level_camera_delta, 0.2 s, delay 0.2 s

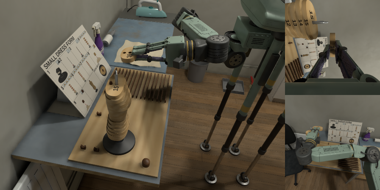R 3 362 623, -98 17 10, -17 -99 3, 14. Base. Camera 756, 3 65 76, 100 -4 0

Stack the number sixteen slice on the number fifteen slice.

R463504445503499519486
